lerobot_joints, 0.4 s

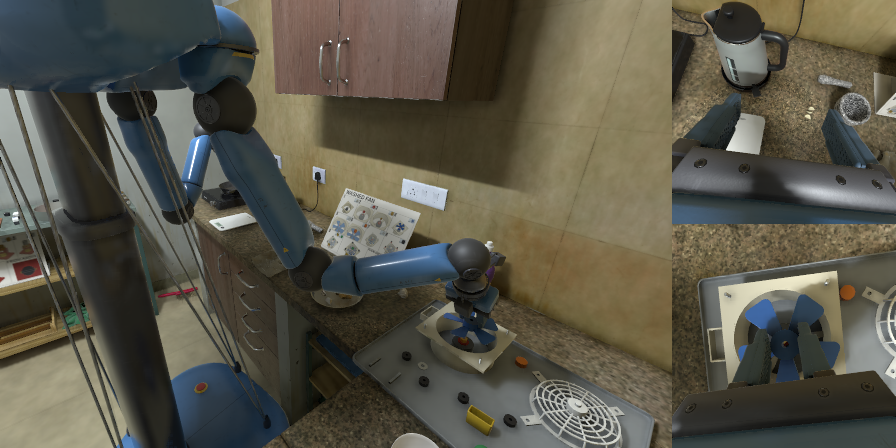R joints 66 22 89 25 -94 127, 385 -665 854, 49 -6 -87, -12 -99 0, 33. L joints 28 10 134 27 -104 158, 513 339 1020, 70 -12 -71, -16 -99 0, 94. Torso joints 630. Base. Camera -283 -775 1326, 73 57 -39, 63 -78 3
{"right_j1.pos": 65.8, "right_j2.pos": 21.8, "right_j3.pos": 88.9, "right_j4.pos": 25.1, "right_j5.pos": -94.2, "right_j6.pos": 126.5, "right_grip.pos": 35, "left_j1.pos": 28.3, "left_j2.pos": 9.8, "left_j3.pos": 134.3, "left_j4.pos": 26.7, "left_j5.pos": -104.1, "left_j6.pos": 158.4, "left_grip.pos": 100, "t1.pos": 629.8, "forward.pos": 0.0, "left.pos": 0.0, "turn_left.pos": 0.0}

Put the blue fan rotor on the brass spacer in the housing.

{"right_j1.pos": 65.0, "right_j2.pos": 21.2, "right_j3.pos": 88.5, "right_j4.pos": 26.0, "right_j5.pos": -93.3, "right_j6.pos": 124.6, "right_grip.pos": 30, "left_j1.pos": 28.4, "left_j2.pos": 9.8, "left_j3.pos": 134.3, "left_j4.pos": 26.7, "left_j5.pos": -104.1, "left_j6.pos": 158.4, "left_grip.pos": 100, "t1.pos": 629.8, "forward.pos": -0.1, "left.pos": 0.1, "turn_left.pos": 0.0}
